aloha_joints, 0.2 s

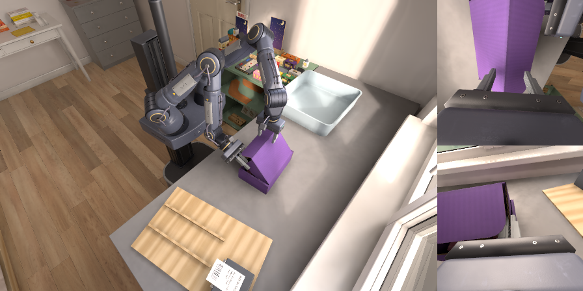R joints -47 65 -38 128 19 -56 19, 517 -121 120, 90 -4 -43, -6 -100 -4, 2. L joints -9 52 27 75 -40 74 -45, 525 19 199, -3 0 -100, -100 2 3, 62. Torso joints 515. Base. Camera 773 -610 953, -41 47 -78, 79 61 -5
[-0.149, 0.908, 0.479, 1.306, -0.694, 1.287, -0.789, 0.57, -0.822, 1.137, -0.664, 2.242, 0.335, -0.985, 0.328, 0.02, 0.515, 0.000, 0.000, 0.000]

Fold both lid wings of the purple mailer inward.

[-0.151, 0.923, 0.466, 1.316, -0.710, 1.260, -0.779, 0.57, -0.817, 1.137, -0.660, 2.241, 0.330, -0.987, 0.334, 0.20, 0.515, 0.000, 0.000, 0.000]
